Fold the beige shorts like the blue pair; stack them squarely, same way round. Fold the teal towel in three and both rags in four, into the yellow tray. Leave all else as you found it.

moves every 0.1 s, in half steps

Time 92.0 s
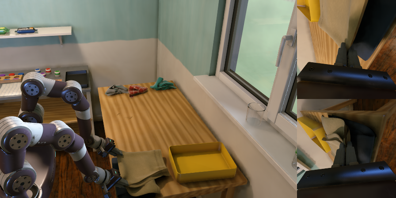C530 R474754479564567537433572485007e418651440 L463754531569569523433572485008e412646514

R474524491499500502500e507508517 L474522495501500502500
R475524493e511510518 L476522496
R477522492e506512515 L478522496501498502500e511518503
R481520493499500502500e503510512 L480520495499498502500e514514504
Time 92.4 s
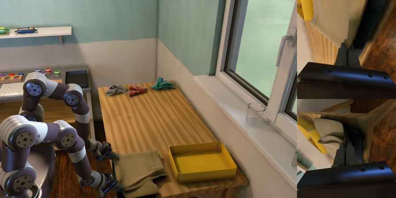C530 R469760478563568537432572485007e419653443 L458760530568569524432572485008e413651515

R486514494e505508509 L484514496e509512504
R488510493e504504507 L489510499501500502500
R490506494e504504505
Re501502502 L494504500
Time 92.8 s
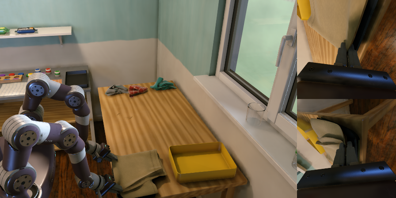C530 R468762477563568537432571485008e420654445 L456762529568569524432572485009e414653515

hold
hold
R499498496499500502505 L496500499499500504514
R501494498499500502521 L498494501499500504520
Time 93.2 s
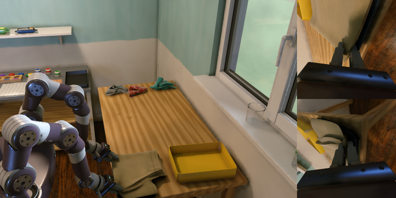C530 R468761477563568537432571485024e420654445 L457760529568569524432572485027e414652515

R504488499 L498494501
R506486500501500502516e494490487 L505488503501500502516
R509480504 L509482502
R502486501 L504486501
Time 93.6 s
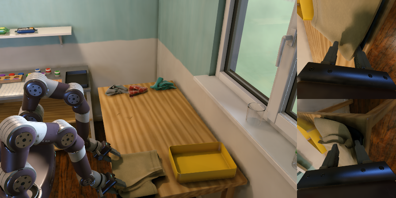C530 R469758477562569537431571485044e419652443 L458758530567570523431571485044e414649515

R489488497 L489488497
R473490493 L471490494
R467490493 L469488492500500500500
R471486492500500500504 L473486493500500500504
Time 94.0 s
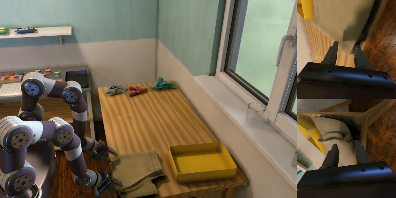C530 R464756476562569537431571485044e416649443 L453756529567571523431571485046e412647515

R475482493 L475482493
R477478494500500500504 L476478494
R480474495 L480474495
R484472496499500498503 L484472496500500500504
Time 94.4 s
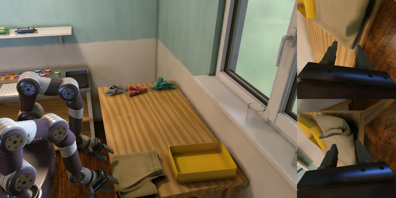C530 R459751475562569537431571485052e413644442 L448751528567571523431571485052e409642514

R491472496 L491472496
R495474497500500500500 L495472497500500500503
R498472499 L498472499
R498472499500500500505 L498472499
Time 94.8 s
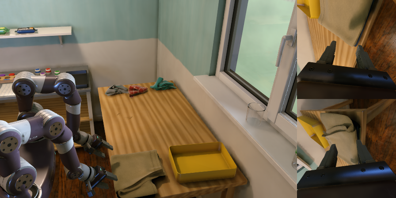C530 R459745475563569537431571485057e410639440 L447745527567571523431570485055e406636513

R498470501500500500500 L498470499
R498468501 L499468498500500500504
R498472499 L500470500
R500476500500500500503 L500474500
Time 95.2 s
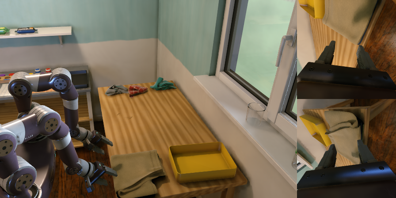C530 R458739475562569537431571485060e408633438 L447739527567571523431570485059e403630513

R500482500 L500480500
R500486500 L500486500
R499492498 Le506494500
L499498498500500500504
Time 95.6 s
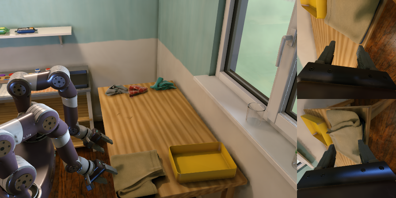C530 R458736475562569537431571485060e408631437 L447736527567571523431570485059e402627512

hold
hold
L498498501502500499497
hold
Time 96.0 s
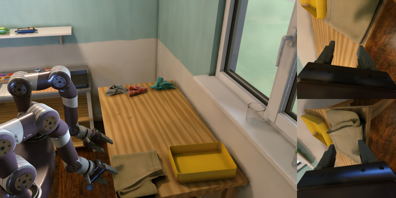C530 R458736475562569537431571485060e408631437 L447736527567571524431571485060e402627512

L499498498
hold
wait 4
L500500500
hold
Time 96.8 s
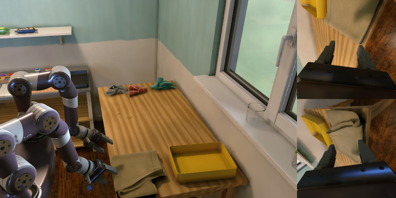C530 R458736475562569537431571485060e408631437 L447737527567571524431571485060e402627512

hold
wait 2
L508500500501504504500
L521502500508514512500
L534502501512524521500
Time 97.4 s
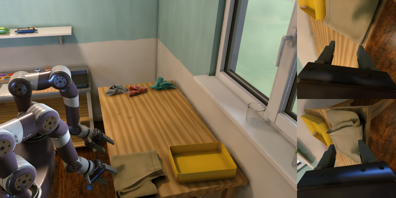C530 R458736475563569537431571485060e408631437 L449737528565573522427568491060e403627513

L544502502516534529500
L553498504520544534500
L557490503521552538500
L559482502520560542500
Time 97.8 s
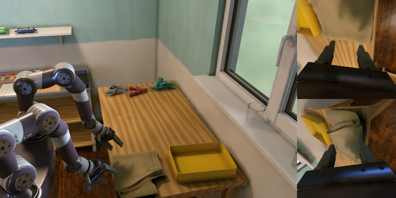C530 R458736475563569537431571485060e408631437 L461737528551585515415547525060e408623514

L553474504519566545500
L549464503516572543500
L538458504513572540500
L530452502509570539500
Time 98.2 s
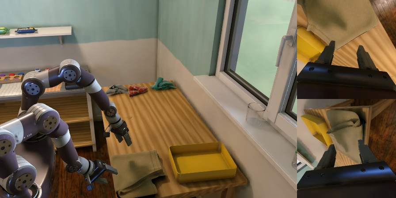C530 R458736475563569537431571485060e408631437 L472730529527596506432515571060e414620515

L520448503506564536500
L513450501502558530500
L506456500499548525500
R498498501 L501464502499536519500
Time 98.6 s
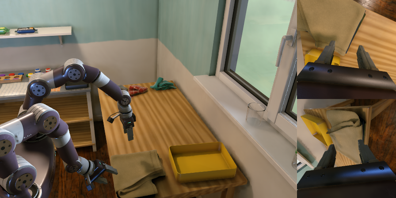C530 R458736475562569537431571485060e408631437 L475719530506600501467501594060e418620516

L498474501499524513500
L498486499498512507500
L498496499499504502500
hold
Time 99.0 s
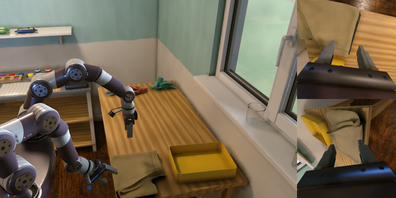C530 R458736475562569537431571485060e408631437 L475716530500600500479500598060e420620516

hold
hold
R506496492500504500500
R516492483498510501500e509490504 Le500502500
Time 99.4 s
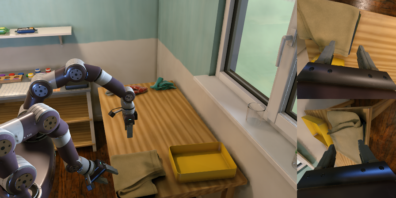C530 R460736474563569535431571486060e408631437 L475716530500600500478500598060e420620516

R525486472496518499500e517484510 Le500504500
R533484464495522497503e520482511 Le500504500
R539482456493526498500
R540480451493532498495
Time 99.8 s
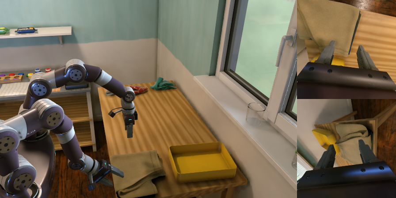C530 R468733466569570521429571495062e412627438 L476716530500600500478500598060e419621516

R533480447494534500500
R526480445492532500500
R520482445492532502500
R515484444495534504500
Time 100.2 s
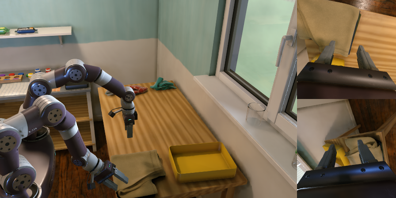C530 R474729454570571501429570509058e414623437 L475716530500600500478500598060e419620516

R513484442495534505500
R511484445493534506503
R508486448494534508500
R505488451496532509495
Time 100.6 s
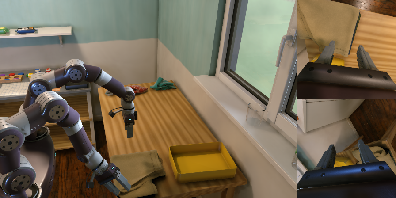C530 R476726442564575482429566525061e417619436 L475716530500600500478500598060e419620516

R497490453498532509500
R491490455501532510500
R488490458501530512500
R485490461501532512500
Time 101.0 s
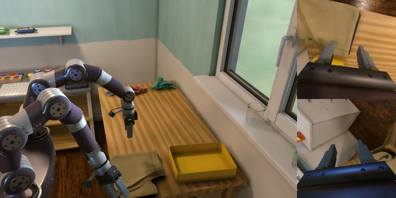C530 R475724433552580469431560541056e420615435 L475716530500600500478500598060e419620516

R481494468504530513500
R480494474506530515503
R479494479508530514500
R479494483508528514494
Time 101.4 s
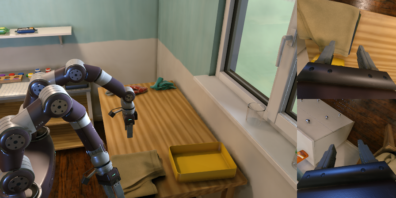C530 R471723427535586464437550559059e422611433 L476716530500600500478500598060e419620516

R480494487508528514500
R479494491510528514500
R481492499514526513500
R482492503518526512500
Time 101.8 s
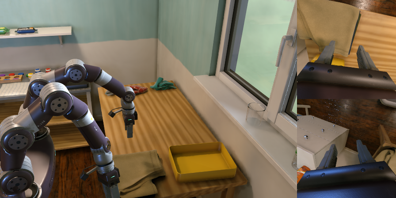C530 R466722426519592467446538575053e424608431 L476716530500600500478500598060e419620516

R485492506517526510500
R486492510517524510503
R489490513519524509500
R494488516523524508495
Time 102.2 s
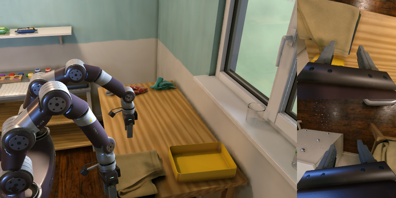C530 R464720429507597478459523588056e425605427 L475716530500600500478500598060e419620516

R499486517523522506500
R502486520522522504496
R504486522522520504500
R505486519520516503500
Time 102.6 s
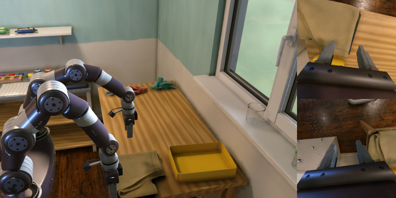C530 R465718433501600494473506596051e425603424 L475716530500600500478500598060e419620516

R506488515515512502500
R503490512511510501500
hold
hold
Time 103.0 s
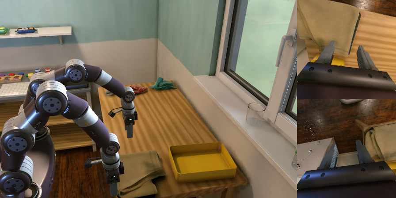C530 R465716435500600500479500598051e424603423 L475716530500600500478500598060e419620516

hold
B500501500
R500498500 B502504500
B504509500
B506514500
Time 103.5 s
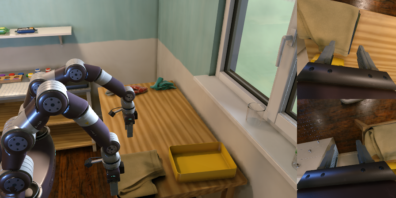C530 R466716436500600500479500598051e425603425 L476716531500600500478500598060e420620518

B508519500
B510523500
B512528500
B514533501
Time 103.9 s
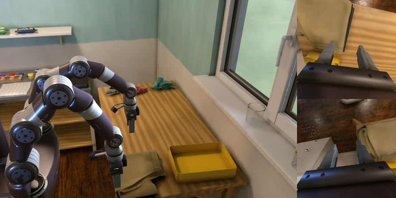C530 R468716448500600500478500598051e427603435 L478716542500600500478500598060e422621529

B515536501
B517540500
B519544500
B521547501
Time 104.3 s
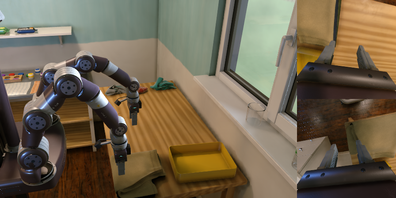C530 R471716466500600500478500598051e430603454 L481716561500600500478500598060e425621547

B522551501
B523555500
B524557500
B526560501
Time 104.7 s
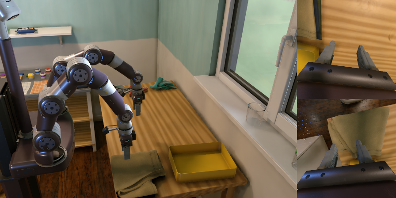C530 R476716492500600500478500598051e435603479 L485716586500600500478500598060e429620573

B527561501
B528564500
R498500501 B528566500
B528566501
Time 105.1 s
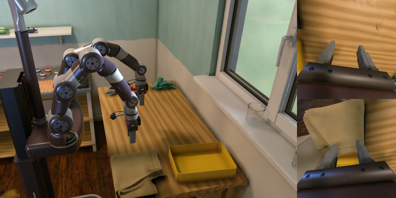C530 R482716522500600500478500598051e440603509 L491716616500600500478500598060e434621602

B529568501
B529568501
B529568501
B529568501
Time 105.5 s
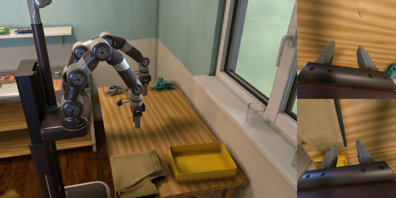C530 R487716554500600500478500597051e446603541 L496716649500600500478500597060e440620635

B529568500
B528566500
B528565501
B528565501
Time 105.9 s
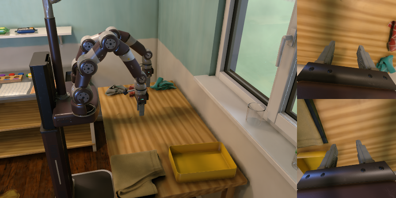C530 R492716586500600500478500597051e451603572 L501716680500600500477500597060e445620666

B527563501
B526560500
B525557500
B523555501
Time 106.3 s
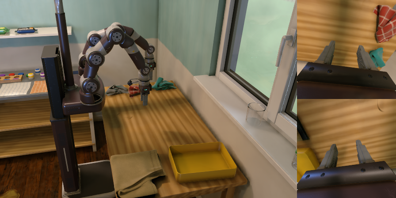C530 R497716615500600500477500597051e456603601 L506716709500600500477500597060e450620695

B522553501
B521550500
B520546500
B518541501
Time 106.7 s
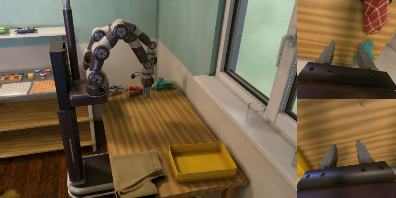C530 R501716638500600500477500597051e460603625 L510716733500600500477500597060e454620718

B517538501
B514534500
B512529500
B511525500
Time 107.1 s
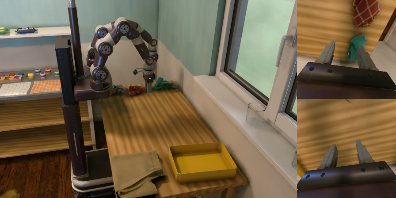C530 R504716655500600500477500597051e463603641 L513716749500600500477500597060e456620735

B509521500
B507516500
B505511500
B503506500
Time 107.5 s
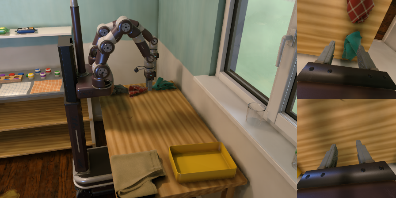C530 R506716663500600500477500597051e464603649 L514716757500600500477500597060e458620743

hold
hold
hold
hold
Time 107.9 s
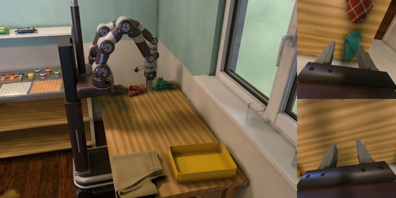C530 R506716663500600500477500597051e465603649 L514716757500600500477500597060e458620743

hold
L497502505499504498500
L496504507499510496500
L496508514496516495500
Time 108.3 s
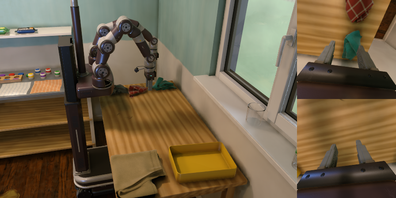C530 R506716663500600500477500597051e465603649 L514717758501600499481501598060e458620744

L495514520496522495503
L494520524496526493500
L495522526495528491496
L496526528495530489500
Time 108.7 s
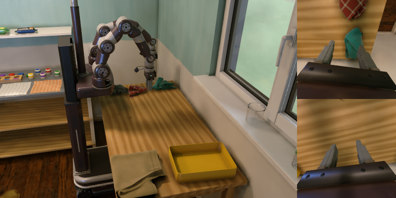C530 R506716663500600500477500597051e465603649 L513721764506600495500505600061e457622748

L496528528495530489500
L496530528495530491500
L496530528497530490500
L496532528497530490500
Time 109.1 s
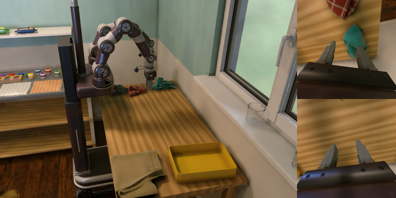C530 R506716663500600500477500597051e465603649 L513728770511599489523508597057e458627754

L496532528495530491497
L496534530497528488500
L496536530496528487500
L498540530498528486500
